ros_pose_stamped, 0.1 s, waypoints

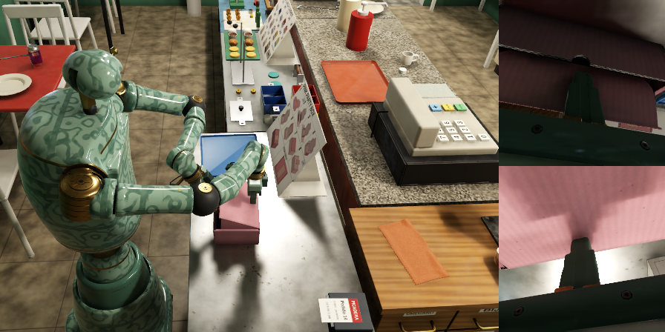R 539 17 915, 0 -1 -100, 7 100 -1, 0. L 407 28 916, 53 -5 -85, 8 100 -1, 0. Base. Camera 384 -1093 2045, 9 75 -66, 99 -10 3
right_pose: {position: {x: 0.5394, y: 0.0172, z: 0.9151}, orientation: {x: -0.036, y: -0.999, z: 0.004, w: 0.001}}
right_gripper: {position: 0.0000}
left_pose: {position: {x: 0.4070, y: 0.0285, z: 0.9159}, orientation: {x: 0.038, y: 0.961, z: -0.015, w: 0.274}}
left_gripper: {position: 0.0000}
base: {forward: 0.0000, left: 0.0000, turn_left: 0.000}

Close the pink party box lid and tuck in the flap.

right_pose: {position: {x: 0.5376, y: 0.0166, z: 0.9047}, orientation: {x: -0.031, y: -1.000, z: 0.003, w: 0.001}}
right_gripper: {position: 0.0004}
left_pose: {position: {x: 0.4020, y: 0.0299, z: 0.9161}, orientation: {x: 0.037, y: 0.960, z: -0.015, w: 0.276}}
base: {forward: 0.0001, left: 0.0003, turn_left: 0.000}
